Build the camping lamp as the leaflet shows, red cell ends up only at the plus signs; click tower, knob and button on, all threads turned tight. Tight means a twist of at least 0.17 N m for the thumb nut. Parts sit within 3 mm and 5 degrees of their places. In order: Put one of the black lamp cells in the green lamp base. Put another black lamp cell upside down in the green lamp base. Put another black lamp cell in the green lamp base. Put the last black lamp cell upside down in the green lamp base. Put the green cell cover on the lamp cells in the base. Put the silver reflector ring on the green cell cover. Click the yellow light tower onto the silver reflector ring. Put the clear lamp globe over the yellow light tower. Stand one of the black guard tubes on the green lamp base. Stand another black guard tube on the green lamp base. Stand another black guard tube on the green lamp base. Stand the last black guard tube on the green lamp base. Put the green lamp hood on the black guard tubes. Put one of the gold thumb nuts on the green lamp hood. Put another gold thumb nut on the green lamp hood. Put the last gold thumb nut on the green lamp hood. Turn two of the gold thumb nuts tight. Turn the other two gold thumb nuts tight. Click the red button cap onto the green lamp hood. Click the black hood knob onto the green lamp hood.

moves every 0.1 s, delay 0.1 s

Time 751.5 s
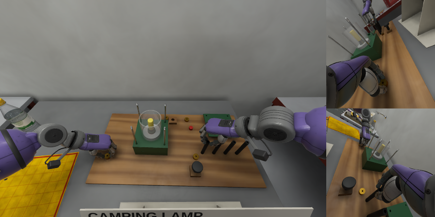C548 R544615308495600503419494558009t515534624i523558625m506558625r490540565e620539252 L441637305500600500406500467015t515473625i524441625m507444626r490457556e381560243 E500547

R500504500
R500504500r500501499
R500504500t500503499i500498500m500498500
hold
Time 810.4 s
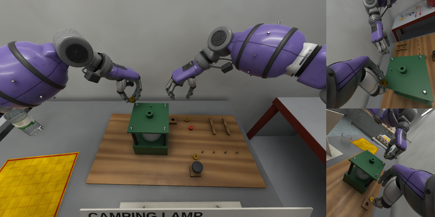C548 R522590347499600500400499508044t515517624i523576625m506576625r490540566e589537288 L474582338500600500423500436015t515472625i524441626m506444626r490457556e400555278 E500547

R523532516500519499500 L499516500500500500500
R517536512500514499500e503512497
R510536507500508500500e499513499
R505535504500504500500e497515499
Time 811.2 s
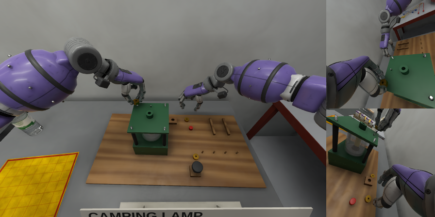C548 R532620354500600500406500535044t515517624i523576625m506576625r490540566e589549287 L475587338500600500423500436015t515472624i524441626m506444626r490457556e400557277 E500547

R500531500
R499527500
R500518499
R500507500
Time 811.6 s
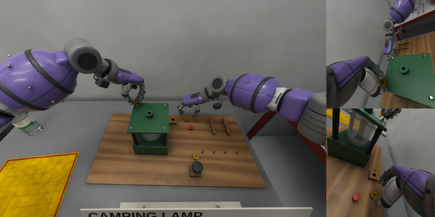C548 R532631354500600500406500535044t515517624i523576625m506576625r490540566e585556287 L475587338500600500423500436015t515472624i524441626m506444626r490457556e400557277 E500547

hold
hold
hold
R501506500t500505500i500496500m500495500 L500501502502500499500
R501511500 L500503503503500499500
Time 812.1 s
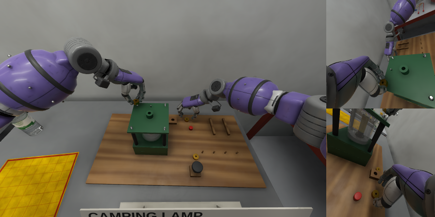C548 R532631354500600500406500535044t515517624i523576625m506576625r490540566e585557287 L475587338500600500423500436015t515472624i524441626m506444626r490457556e400557277 E500547

R500514500t500505500i500496500 L500505502
R500512501t500504500i500496500m500496500 L501505500501500500500
R500508500t500504500i500496500m500496500 L500506500
R500504500t500504500i500496500m500496500 L500507500
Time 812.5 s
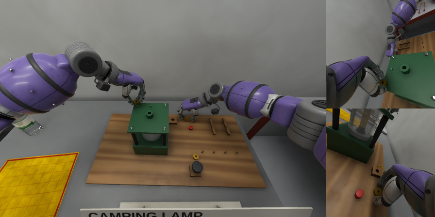C548 R532637354500600500406500535032t515523624i523570625m506570625r490540566e583560287 L475589339501600503423502436015t515472624i524441626m506444626r490457556e400558276 E500547

Rt500504500i500496500m500496500 L500505500t503481495m500508496
Rt500504500i500496500m500496500
Rt500504500i500496500m500496500
Rt499505500i500496500m500496500
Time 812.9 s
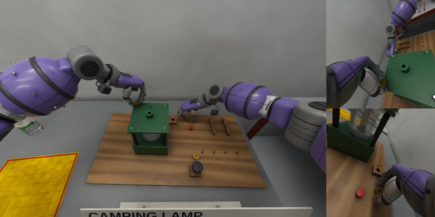C548 R532637354500600500406500535021t516528625i523565625m506564625r490540566e583560287 L475591339501600503423503436015t515473625i524441626m507444626r490457556e400558276 E500547

Rt499500500i500496500m500495500
Rt500501500i500499500m500499500
Rt501508497i500498499m500497498r500500499
Rt502516495i499496498m500495497r500500497
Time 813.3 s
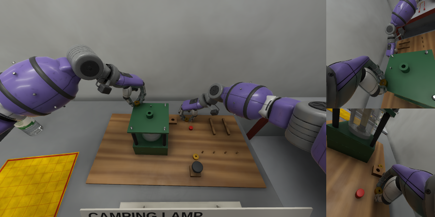C548 R532637354500600500406500535020t515528625i524563625m506562626r490540566e583560287 L475591339501600503423503436015t515473625i524441626m507444626r490457556e400558276 E500547

Rt502519494i499493498m500493497
Rt501516495i499492498m500492497r500500497
R500497500r500500497 Lt502485496i498509497m500505498
R500486500 Lt501495499i499503499m500502499
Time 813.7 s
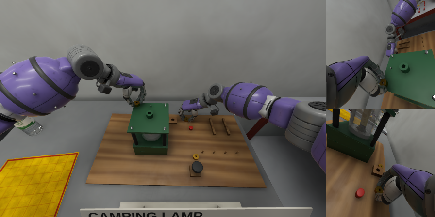C548 R532637354500600500406500535017t516531624i524564625m506563625r490541562e583560287 L475591339501600503423503436015t515473625i524441626m507444626r490457556e400558276 E500547

R501472500r500501497e511481501 L500500499t500501500i500499500m500499500
R500459501e514473501 L500499499t500501500i500499500m500499500
R500450500e515470500 L500497500t500502500i500498500m500498500
R500444500r500501497e514469499 L498488499t500502500i500498500m500498500
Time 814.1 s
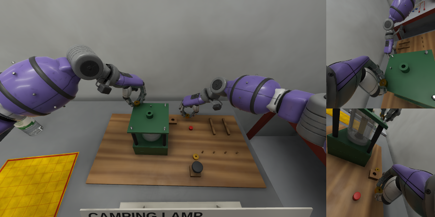C548 R532624354500600500406500535017t516531624i524563625m506562625r490541559e589550287 L475590339501600503423502436019t515474625i524439626m507442626r490457556e400558276 E500547

R499443499e511470499 L494478497500501500500t500505499i500493499m500493499r500501501
R494444495500499500500e510471497 L479479492500505500500t500504500m499489499r500502505
R488446491500497500500e506472499 L464486487499508500500t500501500m499491499r500503506
R478451483499496500500e502474501 L453489484499510500500t500497500m500496500r500502506
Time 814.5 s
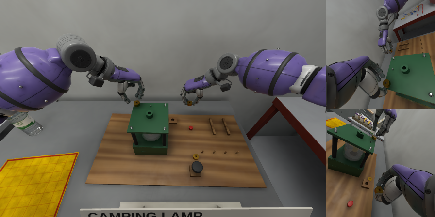C548 R530601353500600501406500534017t516531624i524563625m506562625r490542556e593538286 L469583337501600503420502440031t515479624i524432625m506433625r490459559e394554272 E500547

R467459475499494500500e500477500 L451491483498511501500r500501505
R459471469500493500500e495482503 L454491484498511501500t500497500
R454480466500492500500e490485506 L457492485499510500500
R451488463499492500500e487490508 L465494487499507500500r500500501
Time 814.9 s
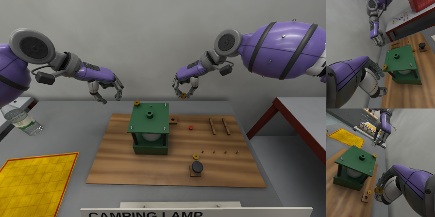C548 R516585342500600501403500526017t516531624i524563625m506562625r490542556e591529287 L449580330500600501412501453029t515475624i524432625m507431626r490460565e385549260 E500547

R451490463499491500500e484491509 L475496491499505501500
R450491462500491500500e479490511 L487497496499503501500
R450491463500491501500e475489512 L495499499
R450493462499491501500e472488512
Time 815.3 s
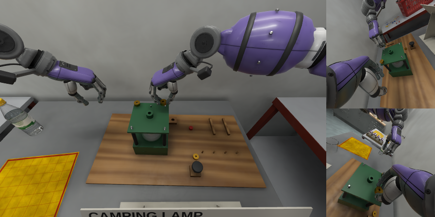C548 R495581327501600501401501514017t516531624i524563625m506562625r490542556e583525292 L440578327500600500409500458028t515475624i524432625m507431626r490460566e383548257 E500547

R452493464499492501500e468489512
R459500469500493500500e472495510
R468511475500494500500
R482520486 L501500500
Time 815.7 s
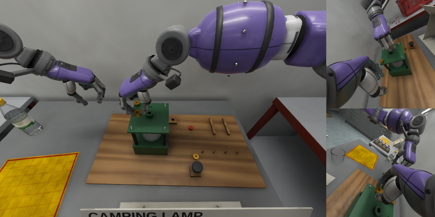C548 R477580312500600500400500502017t516531624i524563625m506562625r490542556e570522296 L440578326500600500409500458028t515475624i524432625m507431626r490460566e383548257 E500547

R494522495
R500516500
hold
hold
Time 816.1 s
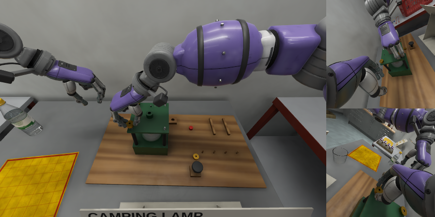C548 R473587310500600500400500501017t516531624i524563625m506562625r490542556e569526297 L441577326500600500409500458028t515475624i524432625m507431626r490460566e383547257 E500547

Rt501515496i498491497r500501500
hold
hold
R500500500
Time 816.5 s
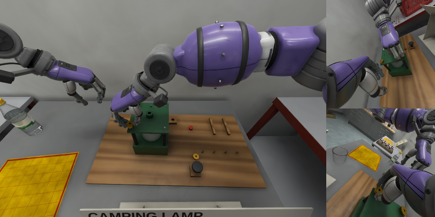C548 R474587310500600500400500501017t516531624i523563625m506562625r490543556e569526297 L441577326500600500409500458028t515475624i524432625m507431626r490460566e383548257 E500547

hold
hold
R500502500
R500504500499500501500
R500506500
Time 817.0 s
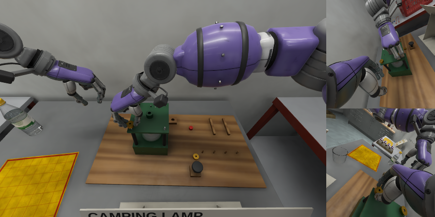C548 R474588310499600499400499501017t516531624i523563625m506562625r490543556e569526297 L441578326500600500409500458028t515475624i524432625m507431626r490460566e383548257 E500547

R501506500
R500506500
R500506500
R500505500
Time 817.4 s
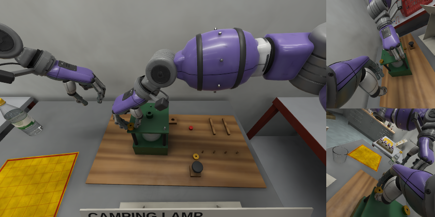C548 R474591310499600499400499501017t516530624i523563625m506562625r490543556e569528297 L441578326500600500409500458028t515475624i524432625m507431626r490460566e383548257 E500547

R500502500
hold
hold
Rt500508498i500496499m500497499 L515502506500498500500t500506500i500494500m500495500
R500500500t500501500i500500501m500499500 L532505512500495500500t500507500i500493500m500493500
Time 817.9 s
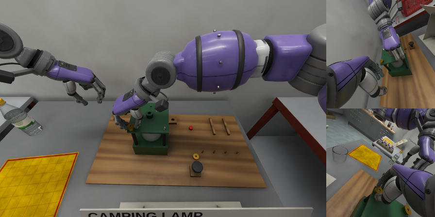C548 R474591310499600499400499501018t516530624i523563625m506562625r490543556e569528297 L445578328500600500410500457034t515478624i524428625m507429626r490460566e384548259 E500547

Rt500499500i500501500m500501500 L547507517500493500500
R501497500t500499500i500502500m500502500 L555507519500492500500
R504486500t500498500i500502500m500502500e504489498 L556508519500492500500e529509534
R510475499500501500500t500498500i500503500m500503500 L553511518501492500500e529507531
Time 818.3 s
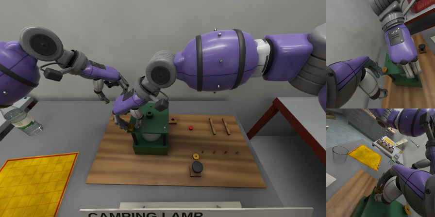C548 R474588310499600499400499501022t516528625i523565625m506564625r490543556e570527297 L464581334500600499415499448042t515481624i524425625m507424626r490460566e394553272 E500547

R530479497500505500500t500492500i500508500m500509500r500498504 L537515512501494500500
R550490494500508500500t500490500i500510500m500511500r500499505 L521520506
R561498493500510500500i500507500r500499505e558494471 L508521503
R562502493500510500500r500499505e556497466 L502519501
